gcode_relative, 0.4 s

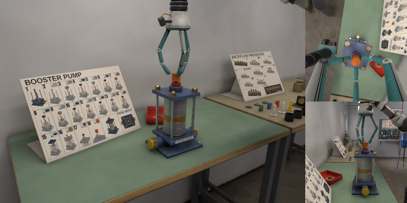R 489 210 288, 0 0 -100, 93 -38 0, 39, tips 0 -26 199, 22 13 199, -23 13 199. Camera -149 811 458, 75 -58 -31, -61 -79 1

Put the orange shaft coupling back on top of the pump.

G91 G1 X-21.7 Y-19.3 Z47.8 A0.0 B0.0 C0.0 S75.1
M100 (thumb) 0.0 -19.9 0.3
M100 (index) 18.1 9.7 0.6
M100 (middle) -17.5 10.9 0.8
